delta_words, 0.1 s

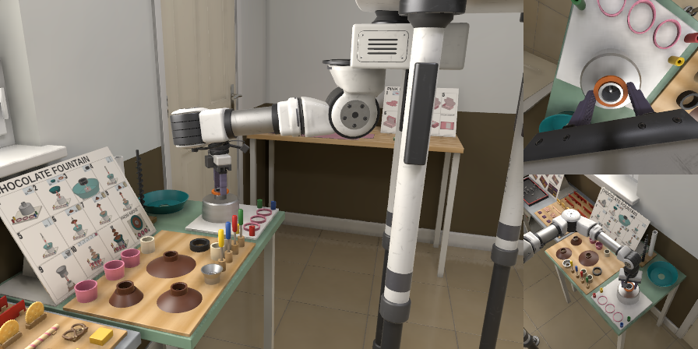R -136 454 1334, 1 100 0, 37 -1 -93, 55. Base. Camera 562, 0 29 96, 100 0 0

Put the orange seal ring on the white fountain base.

R down 14 tipaway 0 close 11
